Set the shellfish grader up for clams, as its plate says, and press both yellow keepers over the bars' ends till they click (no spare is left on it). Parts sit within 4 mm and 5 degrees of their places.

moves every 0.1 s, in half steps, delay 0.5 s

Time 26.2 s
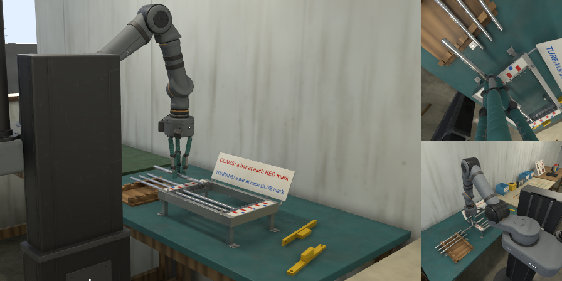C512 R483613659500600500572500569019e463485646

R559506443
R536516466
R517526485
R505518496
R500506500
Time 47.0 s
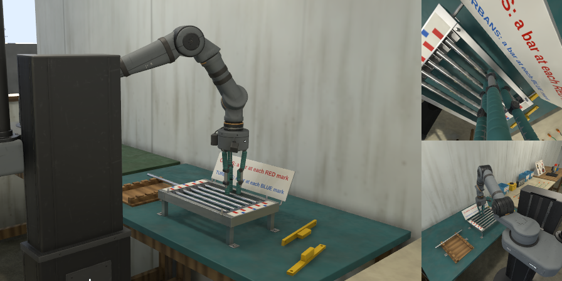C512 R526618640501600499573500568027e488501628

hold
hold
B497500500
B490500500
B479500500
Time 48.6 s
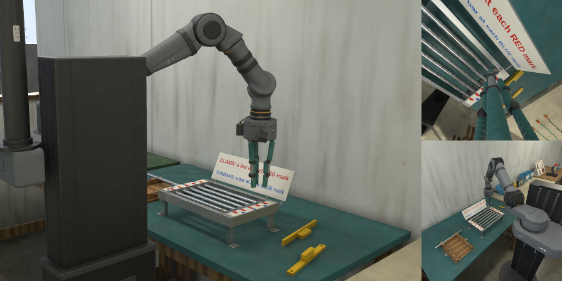C512 R547607617500600499573500569027e505493603

B454500501
B464500500
B474500500
B485500500
hold
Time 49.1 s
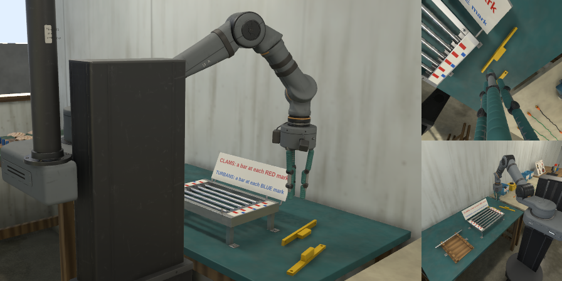C512 R571607591500600499573500569027e529493577

hold
R496504499500508500517 B500500500
R495508492500518500500
R497512483500528500500
R494516484500534500500
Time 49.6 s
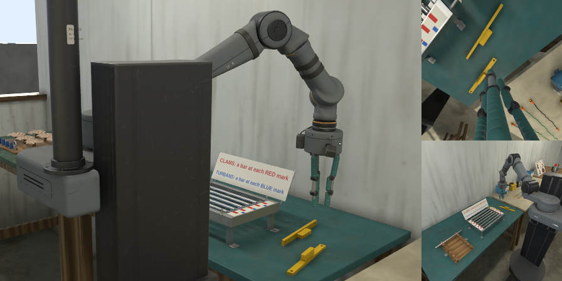C512 R584607577500600500573500569027e542493564

R490518486500538500500
R489518483500540500500
R492518483500540500500
R492518483500538500500
R492518483500538500500
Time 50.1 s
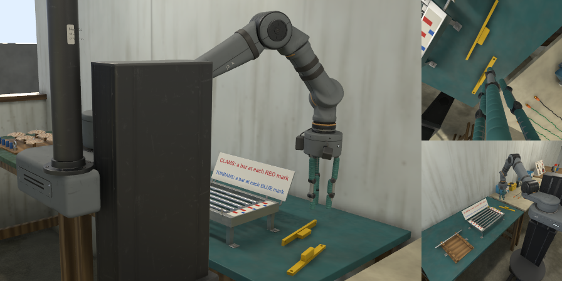C512 R583609575500600499582500557045e542493563

R492518483498540499500
R490518482498540499500
R489518483500538500500
R492518483500538500500
R492518483500540500500
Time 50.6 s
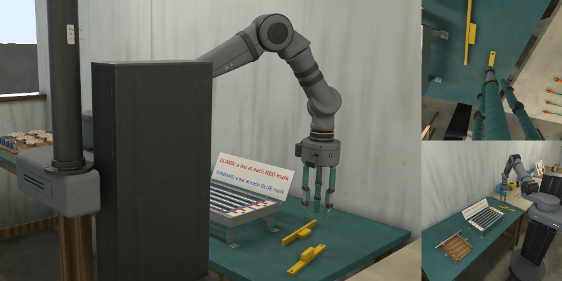C512 R580613572500600500596500527044e542495562

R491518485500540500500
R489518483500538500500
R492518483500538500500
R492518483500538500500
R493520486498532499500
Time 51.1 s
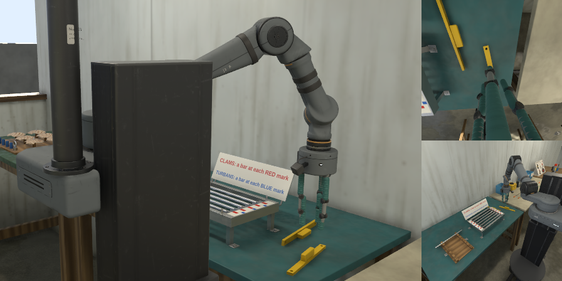C512 R578618567500600499599500490044e543497560

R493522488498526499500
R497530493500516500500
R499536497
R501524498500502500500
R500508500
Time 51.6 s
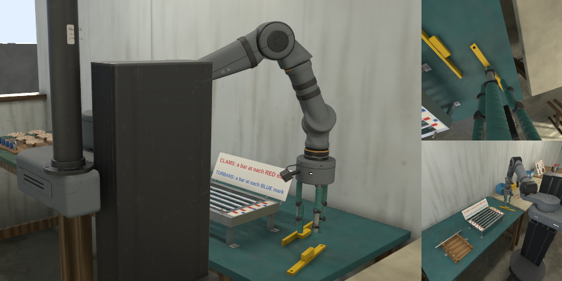C512 R576623562500600500589500455044e544499558

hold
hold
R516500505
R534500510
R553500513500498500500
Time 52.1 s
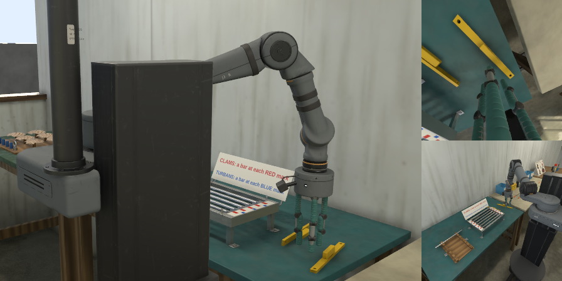C512 R575631561500600499582500443044e546505558

R567500518
R573500519501498498500
R569500519
R555500515501498498500
R538500511
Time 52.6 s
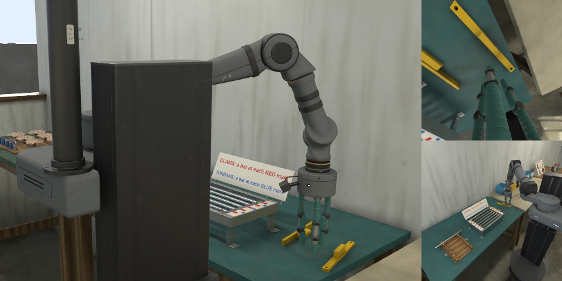C512 R578631562500600499582499443044e547506558

R520498506
hold
hold
hold
R501516498
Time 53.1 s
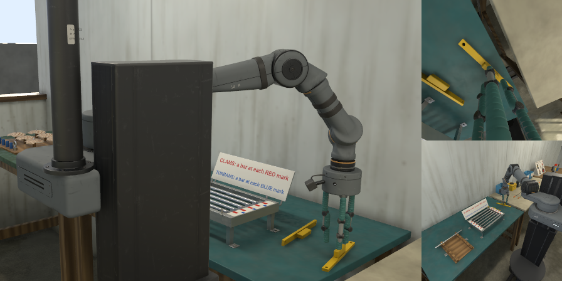C512 R595631566500600499583499444044e553516559

R501532498502500501500
R501538498
R502532501
R500518500
R500506500
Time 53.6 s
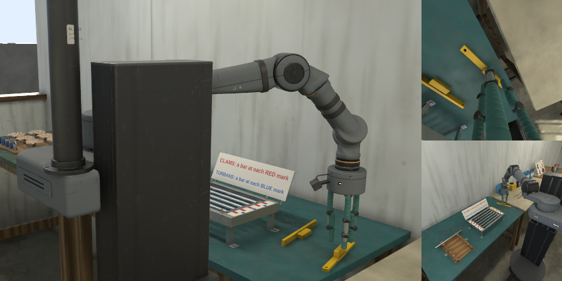C512 R598631567501600499583499445044e553518558

hold
R500500500501500498468
hold
R500500500
hold
